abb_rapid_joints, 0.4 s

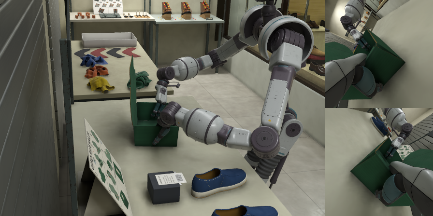R joints 38 51 -45 108 74 -50 -63, 598 -174 42, 37 3 -93, 1 100 4, 3, tips 22 47 150, 30 71 152, 6 71 153. L joints 30 40 -33 106 68 -59 -71, 606 141 33, 41 -6 -91, 6 100 -4, 7, tips 20 -44 152, 29 -71 153, 6 -73 154. Torso joints 544. Base. Camera 693 1938 945, -6 -92 -38, -100 5 3
T_ROB_R: MoveAbsJ [37.7,50.9,-44.9,107.7,73.9,-49.6,-62.9], vmax, fine, tool0;
T_ROB_R: g_MoveTo 3.5;
T_ROB_R: Set_thumb [21.9,47.4,150.5];
T_ROB_R: Set_index [30.0,71.0,152.4];
T_ROB_R: Set_middle [6.3,71.4,152.8];
T_ROB_L: MoveAbsJ [30.4,40.2,-32.8,106.2,68.1,-59.1,-71.0], vmax, fine, tool0;
T_ROB_L: g_MoveTo 7.4;
T_ROB_L: Set_thumb [19.6,-44.0,151.8];
T_ROB_L: Set_index [29.3,-70.6,152.9];
T_ROB_L: Set_middle [5.6,-73.0,153.9];
Set_torso [544.2];
Set_base [0.0,0.0,0.0];

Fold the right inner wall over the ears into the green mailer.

T_ROB_R: MoveAbsJ [38.1,50.7,-44.9,107.7,73.8,-49.9,-62.7], vmax, fine, tool0;
T_ROB_R: g_MoveTo 0.0;
T_ROB_R: Set_thumb [25.7,75.4,139.4];
T_ROB_R: Set_index [29.1,54.1,146.1];
T_ROB_R: Set_middle [6.9,60.5,149.5];
T_ROB_L: MoveAbsJ [29.8,40.0,-32.8,105.8,67.7,-57.9,-72.4], vmax, fine, tool0;
T_ROB_L: g_MoveTo 0.0;
T_ROB_L: Set_thumb [20.1,-47.4,150.7];
T_ROB_L: Set_index [28.3,-69.6,151.8];
T_ROB_L: Set_middle [5.7,-73.2,153.9];
